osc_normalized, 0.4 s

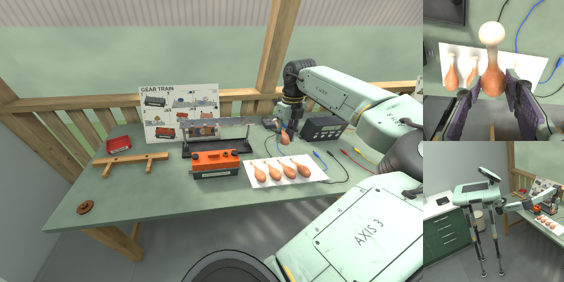R 763 -121 957, -7 -12 -99, 55 -83 7, 40. Base. Head 18 40. Camera 237 26 1319, 73 23 -64, 30 -95 0

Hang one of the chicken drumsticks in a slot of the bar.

[-0.147, 0.576, 0.049, 0.238, -0.294, 0.141, 0.50, 0.000, 0.000, 0.000, 0.000, 0.000]
